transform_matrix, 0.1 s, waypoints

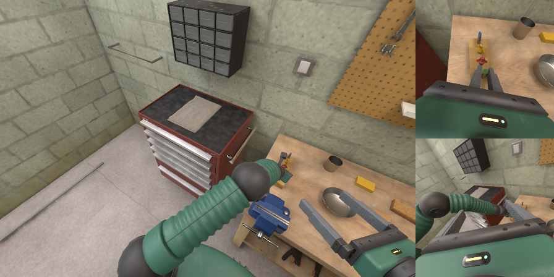R 391 -105 566, 63 71 -32, 71 -69 -12, 110. L 722 -25 188, 69 -21 -70, -29 -96 0, 17. Base. Camera 100 41 970, 56 37 -74, 55 -83 0
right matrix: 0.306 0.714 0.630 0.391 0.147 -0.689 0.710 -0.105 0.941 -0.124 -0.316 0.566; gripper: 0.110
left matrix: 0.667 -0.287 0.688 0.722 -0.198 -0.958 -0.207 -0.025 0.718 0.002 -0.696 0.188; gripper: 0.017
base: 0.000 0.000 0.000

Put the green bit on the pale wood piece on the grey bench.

right matrix: 0.305 0.714 0.630 0.391 0.148 -0.689 0.710 -0.105 0.941 -0.123 -0.316 0.566
left matrix: 0.661 -0.291 0.692 0.721 -0.202 -0.957 -0.209 -0.025 0.723 -0.002 -0.691 0.206; gripper: 0.000
